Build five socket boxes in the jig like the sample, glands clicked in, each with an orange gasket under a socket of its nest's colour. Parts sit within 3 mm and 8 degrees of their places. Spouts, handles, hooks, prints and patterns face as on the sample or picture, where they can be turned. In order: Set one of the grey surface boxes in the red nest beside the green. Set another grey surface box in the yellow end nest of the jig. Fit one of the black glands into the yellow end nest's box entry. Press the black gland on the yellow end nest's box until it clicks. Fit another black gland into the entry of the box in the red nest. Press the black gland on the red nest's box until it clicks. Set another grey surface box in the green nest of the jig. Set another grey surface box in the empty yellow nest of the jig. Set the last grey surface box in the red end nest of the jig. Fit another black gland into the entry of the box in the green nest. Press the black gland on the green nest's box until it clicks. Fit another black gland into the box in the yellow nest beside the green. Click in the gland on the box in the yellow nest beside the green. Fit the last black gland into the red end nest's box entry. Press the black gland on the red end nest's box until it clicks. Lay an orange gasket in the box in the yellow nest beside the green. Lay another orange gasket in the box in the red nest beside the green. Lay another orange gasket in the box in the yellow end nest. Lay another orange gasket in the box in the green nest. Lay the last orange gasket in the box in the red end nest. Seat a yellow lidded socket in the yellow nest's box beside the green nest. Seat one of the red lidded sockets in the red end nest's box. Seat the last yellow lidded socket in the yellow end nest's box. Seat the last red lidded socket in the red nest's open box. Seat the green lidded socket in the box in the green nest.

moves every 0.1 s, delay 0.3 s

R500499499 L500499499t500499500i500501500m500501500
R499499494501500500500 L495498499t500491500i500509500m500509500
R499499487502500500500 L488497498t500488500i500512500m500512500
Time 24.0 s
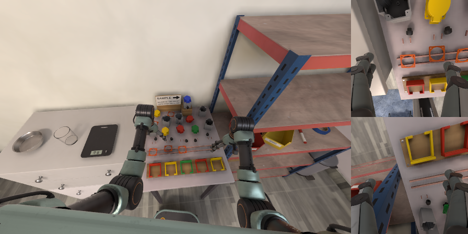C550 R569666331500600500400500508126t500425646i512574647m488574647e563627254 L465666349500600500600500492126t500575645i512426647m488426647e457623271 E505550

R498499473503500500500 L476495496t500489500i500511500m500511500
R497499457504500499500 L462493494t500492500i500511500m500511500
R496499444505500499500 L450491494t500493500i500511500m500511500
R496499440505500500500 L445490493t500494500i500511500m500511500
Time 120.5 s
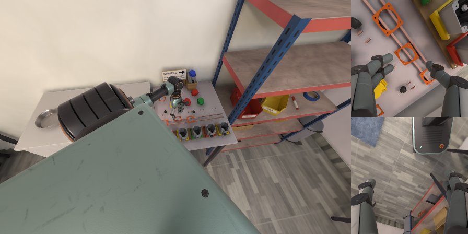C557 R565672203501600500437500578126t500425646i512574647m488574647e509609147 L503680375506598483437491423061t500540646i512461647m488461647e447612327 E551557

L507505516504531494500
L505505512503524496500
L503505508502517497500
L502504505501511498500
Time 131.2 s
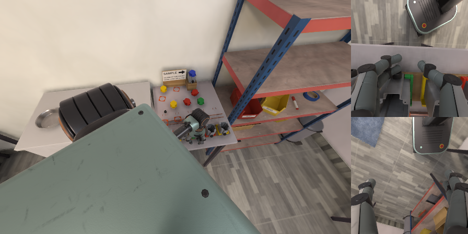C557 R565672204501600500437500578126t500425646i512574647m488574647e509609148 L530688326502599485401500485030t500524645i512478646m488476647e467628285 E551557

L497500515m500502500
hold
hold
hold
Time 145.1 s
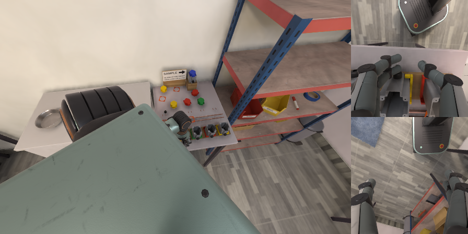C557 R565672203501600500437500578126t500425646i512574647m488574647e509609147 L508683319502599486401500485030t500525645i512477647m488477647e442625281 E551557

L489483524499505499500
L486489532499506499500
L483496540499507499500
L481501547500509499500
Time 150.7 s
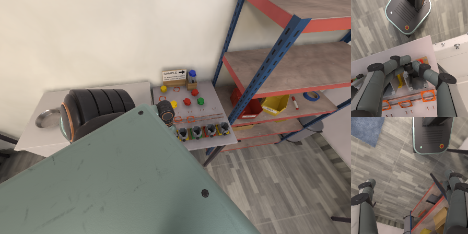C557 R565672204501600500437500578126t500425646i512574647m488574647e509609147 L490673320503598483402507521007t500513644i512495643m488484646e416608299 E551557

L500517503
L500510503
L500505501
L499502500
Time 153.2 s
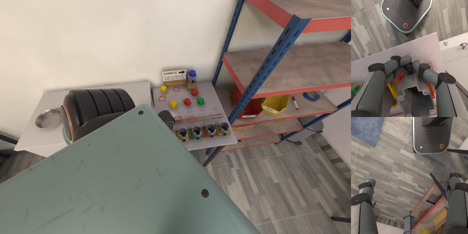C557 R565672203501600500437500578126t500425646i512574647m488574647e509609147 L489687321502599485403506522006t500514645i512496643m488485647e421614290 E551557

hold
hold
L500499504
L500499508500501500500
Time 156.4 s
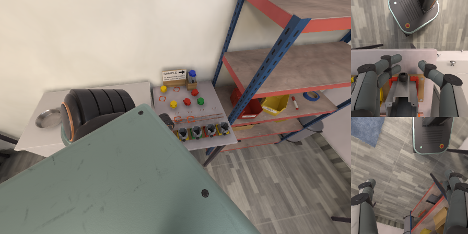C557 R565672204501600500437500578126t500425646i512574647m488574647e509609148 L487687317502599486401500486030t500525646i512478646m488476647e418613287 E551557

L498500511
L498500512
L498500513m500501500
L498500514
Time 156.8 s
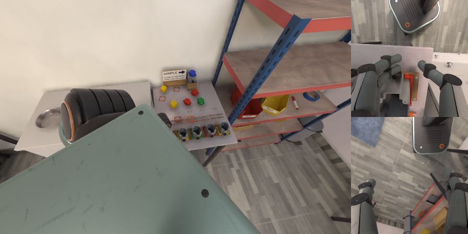C557 R565672204501600500437500578126t500425646i512574647m488574647e509609148 L485688319502599485401500484030t500525646i512478646m488476647e416610291 E551557

L499501514m500502499
Lm500503499
L499501514
hold
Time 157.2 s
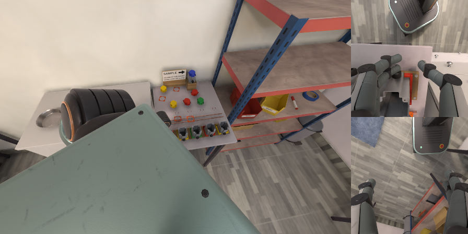C557 R565673204501600501437500578126t500425646i512574647m488574647e509609149 L484687321502599485401500486031t500525646i512478646m488475647e415610295 E551557

Lm500504499
L499501511502497500500
L500501506m500504498
L501501500
L502501493m500504498
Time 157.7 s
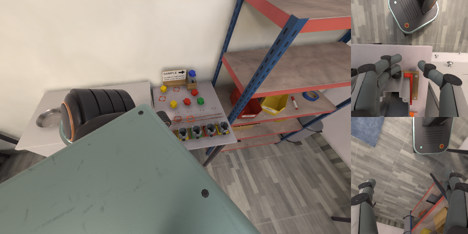C557 R565673204501600501437500578126t500425646i512574647m488574647e508609150 L484687321502599485401500486031t500525646i512478646m488475647e415610295 E551557

L502498491
L501493493
L501492496m500499501
L501494498m500498502
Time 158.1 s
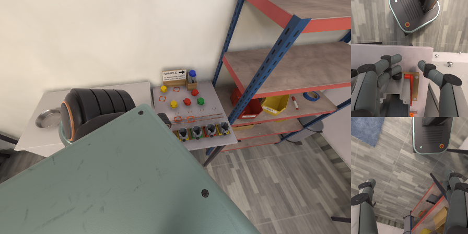C557 R565672203501600500437500578126t500425646i512574647m488574647e509609147 L485688317502599486401500485029t500525646i512478646m488479645e416611288 E551557

Lm500498501
hold
hold
L500499500
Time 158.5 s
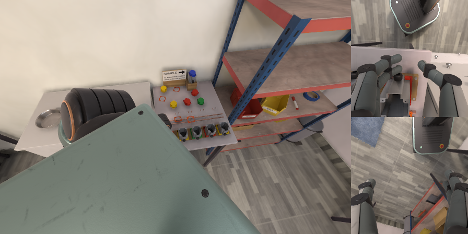C557 R565672204501600500437500578126t500425646i512574647m488574647e509609148 L485685316502599486401500484029t500525646i512478646m488478647e415610289 E551557

L500499500i500499501
Lt500507502i500492502m500492502
Lt500523505i500476505m500476505
Lt500540502i500460502m500464503
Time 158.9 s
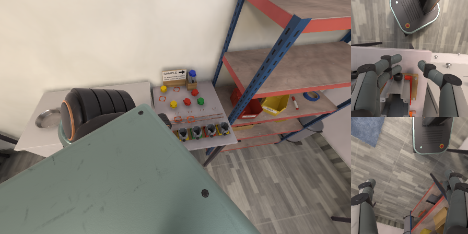C557 R565672203501600500437500578126t500425646i512574647m488574647e509609147 L485685316502599486401500484030t500525646i512478646m488477646e415610289 E551557

Lt500538499i500459498m500458498
Lt500529495i500470495m500470495
Lm500483496
Li500494498
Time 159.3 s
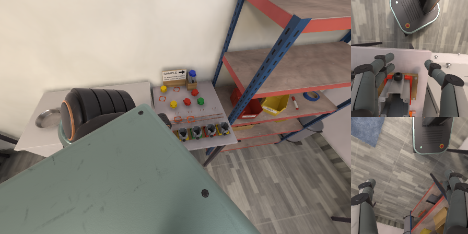C557 R565672203501600500437500578126t500425646i512574647m488574647e509609147 L485685316502599486401500484087t500554650i512448651m488450651e415610289 E551557

hold
Lt500498500i500502500m500502500
L500493500500498501500t500488500i500511500m500511500
L500486500500496501500t500488500i500512500m500511500
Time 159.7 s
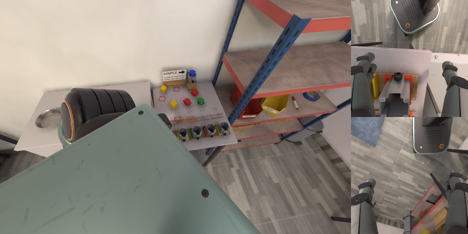C557 R565672203501600500437500578126t500425646i512574647m488574647e509609147 L485685316502599486401500484126t500574646i512427647m488427647e415610289 E551557

L500479503500491501500t500490499i500511499m500510499
L500475507500484502500t500493499i500511499m500510499
L500476514501475504500t500495500i500512500m500511500
L499481519501468505500t500495500i500513500m500512500
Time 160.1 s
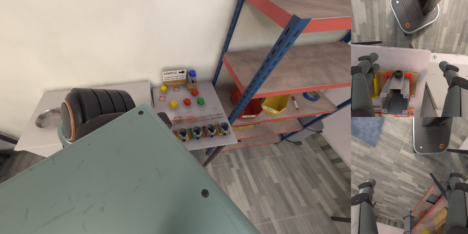C557 R565672204501600500437500578126t500425646i512574647m488574647e509609147 L485681316502599486402499479108t500563646i512438647m488437647e413607293 E551557

L499487521501464504500t500494500i500513497m500512499
L500491522501460504500t500493500i500512492m500512495
L500495521501460505500t500492500i500512487m500512489
L499498521501461505500t500491499i500505493m500506493
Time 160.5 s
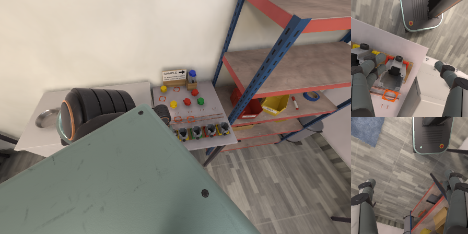C557 R565672203501600500437500578126t500425646i512574647m488574647e509609147 L485672323501599489418495443088t500556646i512452646m488450647e409599308 E551557

L499499522502460504500t500491495i500504493m500504493
L499500521502460504500t500490491m500503494
L500501522502460504500t500491489m500503495
L500503522502460503500t500495493
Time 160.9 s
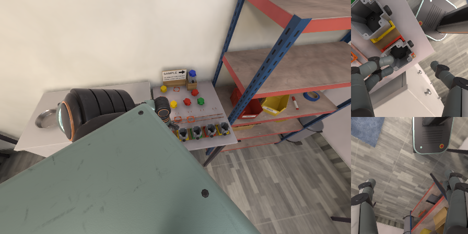C557 R565672203501600500437500578126t500425646i512574647m488574647e509609147 L484670333501600491466491407065t500546645i512465635m488463638e410594317 E551557

L499504522502460503500t500497495
L499504521502461503500t500498499m500501500
L498504521502461502500t500498503i500503500m500503500
L498505521503460502500t500501500i500500501m500500501
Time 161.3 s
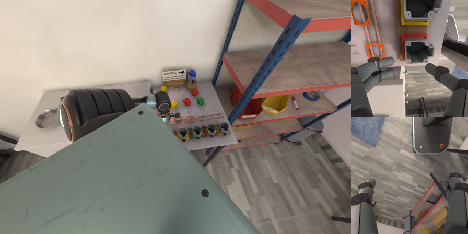C557 R565672203501600500437500578126t500425646i512574647m488574647e509609147 L484671343500600493526494404052t500536634i512467632m488467632e412593321 E551557

L498507521503461502500t500500498m500499500
L498509520502461502500
L497512520502461502500i500499500
L496516519503463501500t500500499
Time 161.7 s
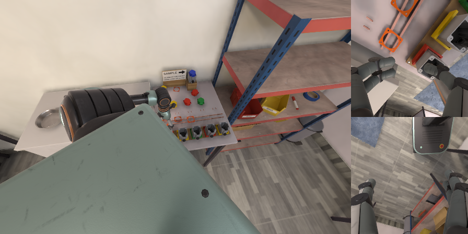C557 R565672203501600500437500578126t500425646i512574647m488574647e509609147 L483674352499600496576498435050t500535634i512468633m488468633e415595322 E551557

L495519516503469501500
L495520511502476501500
L496516505501484500500
L497512501501491500500
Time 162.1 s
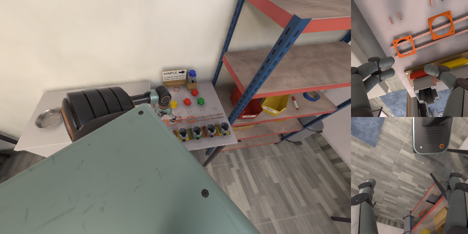C557 R565672203501600500437500578126t500425646i512574647m488574647e509609147 L481680361499600499599501486051t500535632i512467633m488467632e419601320 E551557

L498507500501496500500
L499504499501498500500
hold
hold
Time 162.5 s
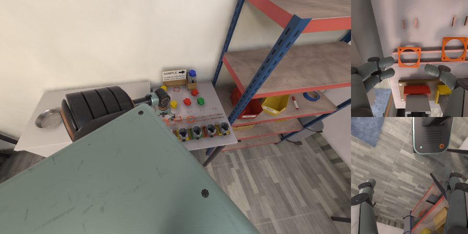C557 R565672203501600500437500578126t500425646i512574647m488574647e509609147 L480687364498600499600502508051t500535632i512467633m488467632e421604318 E551557

hold
L500506499
L501513499
L501514499
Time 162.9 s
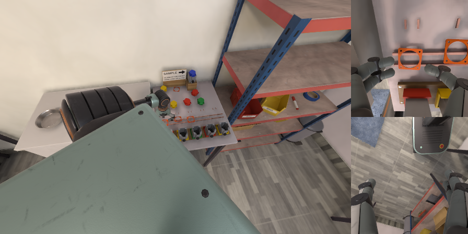C557 R565672203501600500437500578126t500425646i512574647m488574647e509609147 L480688364498600500600502509051t500535632i512467633m488467632e421604317 E551557

L500512500
L501508500
L500504499
L500501499
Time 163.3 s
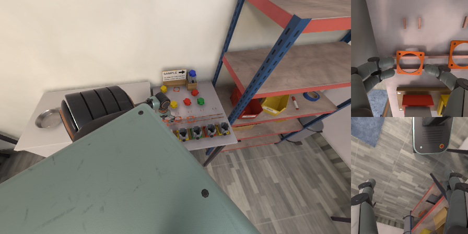C557 R565672203501600500437500578126t500425646i512574647m488574647e509609147 L480694364498600500600502509051t500535632i512467633m488467632e424608315 E551557

hold
hold
Lt500495498i500505499m500505499
hold
Li500505499
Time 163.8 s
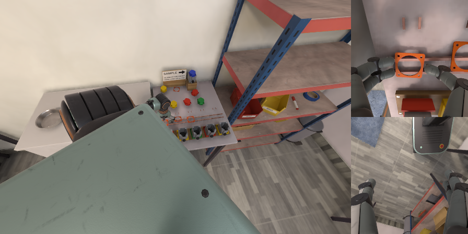C557 R565672203501600500437500578126t500425646i512574647m488574647e509609147 L480695364498600500600502508050t500535632i512467632m488467632e425609314 E551557

L500500499i500503499m500503499
Lt500498499
Lt500498500
L501495499t500498500
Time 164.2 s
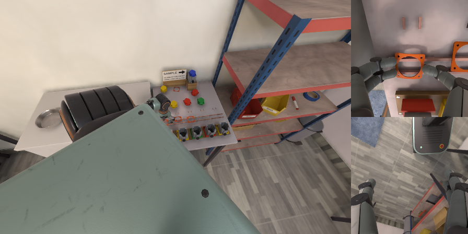C557 R565672203501600500437500578126t500425646i512574647m488574647e509609147 L480695364498600500600502509042t500530630i512471631m488471631e425609314 E551557

L501487499m500501500
L504479499500499500500
L508474498t500499500
L513473494
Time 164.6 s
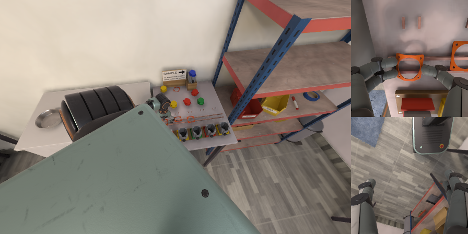C557 R565672203501600500437500578126t500425646i512574647m488574647e509609147 L480693364498600500600502509039t500528630i512472631m488472631e424608315 E551557

L518475489500499500500
L523479483
L527482478500498500500
L531485472500498499500
